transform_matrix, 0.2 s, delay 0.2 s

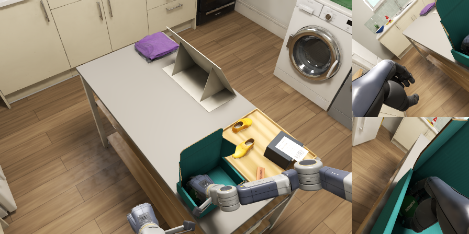R 543 60 23, 14 0 -99, 99 -2 14, 46, tips 15 15 124, 21 77 126, 4 77 125, -13 70 122, -28 72 109. L 499 297 191, 17 -4 -98, -96 20 -17, 24, tips 15 -27 124, 21 -67 126, 4 -66 125, -12 -67 122, -27 -69 109. Base. Camera 162 429 1111, 53 -38 -76, -59 -81 0
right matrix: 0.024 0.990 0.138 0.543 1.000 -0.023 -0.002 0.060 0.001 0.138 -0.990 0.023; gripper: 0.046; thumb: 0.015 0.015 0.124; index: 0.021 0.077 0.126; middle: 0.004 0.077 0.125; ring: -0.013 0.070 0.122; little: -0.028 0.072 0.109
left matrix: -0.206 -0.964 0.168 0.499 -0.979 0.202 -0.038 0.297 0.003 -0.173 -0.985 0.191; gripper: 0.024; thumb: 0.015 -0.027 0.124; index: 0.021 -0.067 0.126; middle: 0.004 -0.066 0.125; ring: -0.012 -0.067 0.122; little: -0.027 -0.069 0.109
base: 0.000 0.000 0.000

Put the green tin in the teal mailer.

right matrix: 0.023 0.990 0.138 0.543 1.000 -0.023 -0.002 0.059 0.001 0.138 -0.990 0.023; gripper: 0.057; thumb: 0.015 0.010 0.124; index: 0.021 0.082 0.126; middle: 0.004 0.082 0.125; ring: -0.013 0.080 0.122; little: -0.028 0.082 0.109
left matrix: -0.206 -0.964 0.168 0.499 -0.979 0.202 -0.038 0.297 0.002 -0.172 -0.985 0.191; thumb: 0.015 -0.028 0.124; index: 0.021 -0.067 0.125
